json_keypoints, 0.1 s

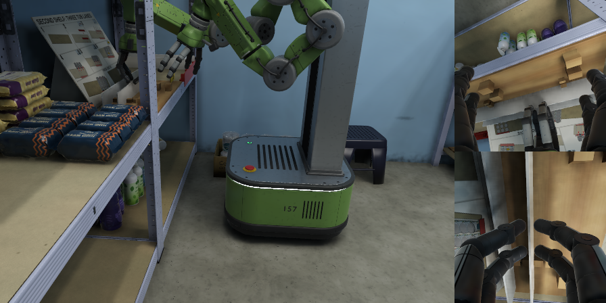R 553 85 548, 10 -1 -99, -99 0 -10, 8, tips 19 -12 146, 18 12 146, -18 13 147, -18 -12 146. L 389 123 591, 41 -10 -91, 40 91 8, 126, tips 18 74 147, 18 -74 147, -18 -74 147, -18 74 147. Base. Camera 173 1316 817, 4 -92 -39, -100 -6 3
{"right": {"points": [541.0, 85.6, 667.3, 567.4, 85.0, 549.4, 539.4, 84.9, 546.5], "thumb": [18.5, -11.9, 146.1], "index": [18.4, 12.3, 146.3], "middle": [-18.4, 12.6, 146.7], "ring": [-18.4, -11.9, 146.4]}, "left": {"points": [339.6, 134.8, 700.1, 417.7, 190.1, 597.3, 359.3, 56.7, 585.0], "thumb": [18.4, 74.0, 146.5], "index": [18.4, -74.1, 146.7], "middle": [-18.4, -74.0, 146.9], "ring": [-18.4, 73.5, 147.1]}, "base": [0.0, 0.0, 0.000]}

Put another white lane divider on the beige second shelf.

{"right": {"points": [538.5, 84.9, 660.5, 565.2, 84.3, 542.7, 537.0, 84.2, 539.7], "thumb": [18.5, -12.0, 146.1], "index": [18.4, 12.4, 146.2], "middle": [-18.4, 12.2, 146.0], "ring": [-18.4, -12.2, 146.5]}, "left": {"points": [339.7, 134.7, 700.1, 417.8, 190.1, 597.3, 359.3, 56.8, 584.9], "index": [18.4, -73.8, 146.8], "middle": [-18.4, -73.4, 146.9], "ring": [-18.4, 74.4, 147.2]}, "base": [0.2, 0.0, 0.000]}
